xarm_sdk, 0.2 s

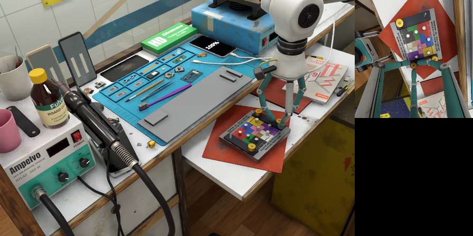R 546 -108 755, 0 0 -100, 68 -74 0, 24, tips 0 -19 200, 16 9 200, -16 9 199. Base. Camera 235 498 1339, 57 -49 -65, -70 -71 -8
arm.set_servo_cartesian([546.3, -108.2, 754.7, 179.7, 0.0, 42.6])
arm.set_gripper_position(117)
arm.move_thumb(0.0, -18.7, 199.6)
arm.move_index(15.5, 9.2, 199.8)
arm.move_middle(-15.9, 9.4, 199.3)
base.move(0.0, 0.0, 0.0)

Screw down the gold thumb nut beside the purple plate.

arm.set_servo_cartesian([546.0, -108.3, 754.5, 180.2, 0.3, 80.1])
arm.set_gripper_position(119)
arm.move_thumb(0.0, -18.9, 199.7)
arm.move_index(15.9, 9.3, 199.9)
arm.move_middle(-15.8, 9.4, 199.2)
base.move(0.0, -0.1, 0.0)
